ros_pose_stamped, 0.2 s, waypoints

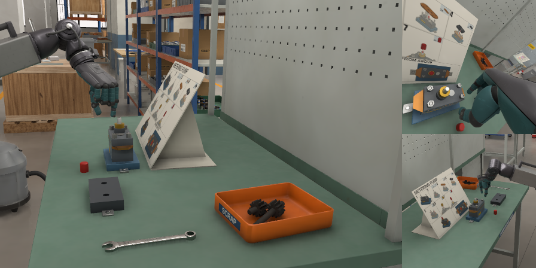R 618 316 156, 1 1 -100, 87 -49 0, 16, tips 15 22 122, 15 72 123, 7 34 82, -8 30 72, -18 31 64. Base. Camera 848 -760 388, 3 96 -26, 100 -2 3
pose: {position: {x: 0.6179, y: 0.3163, z: 0.1557}, orientation: {x: -0.863, y: -0.506, z: -0.005, w: 0.002}}
gripper: {position: 0.0164}
thumb: {thumb_x: 0.0147, thumb_y: 0.0220, thumb_z: 0.1219}
index: {index_x: 0.0149, index_y: 0.0723, index_z: 0.1229}
middle: {middle_x: 0.0065, middle_y: 0.0344, middle_z: 0.0819}
ring: {ring_x: -0.0081, ring_y: 0.0297, ring_z: 0.0722}
little: {little_x: -0.0175, little_y: 0.0309, little_z: 0.0638}
base: {forward: 0.0000, left: 0.0000, turn_left: 0.000}

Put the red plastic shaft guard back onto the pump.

pose: {position: {x: 0.5849, y: 0.2792, z: 0.1517}, orientation: {x: -0.863, y: -0.506, z: -0.003, w: 0.001}}
gripper: {position: 0.0175}
thumb: {thumb_x: 0.0148, thumb_y: 0.0218, thumb_z: 0.1219}
index: {index_x: 0.0150, index_y: 0.0732, index_z: 0.1230}
middle: {middle_x: 0.0061, middle_y: 0.0364, middle_z: 0.0852}
ring: {ring_x: -0.0082, ring_y: 0.0303, ring_z: 0.0745}
little: {little_x: -0.0173, little_y: 0.0307, little_z: 0.0654}
